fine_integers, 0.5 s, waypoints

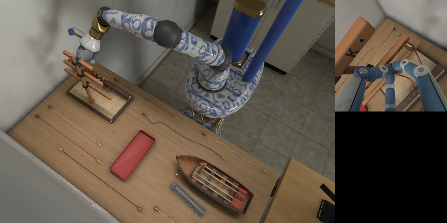R 419 -529 271, 66 -22 -72, -75 -19 -63, 3, tips 0 -4 142, 11 5 145, -12 4 145. Base. Camera 813 162 1152, -42 -22 -88, -55 83 6
41929,-52879,27114,-19836,17781,-9923,325,0,-361,14193,1149,454,14499,-1214,440,14486,0,0,0

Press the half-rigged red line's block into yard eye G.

41916,-52888,26941,-19875,17796,-9916,1261,0,-849,14141,1567,769,14459,-1587,755,14440,-13,-8,-6
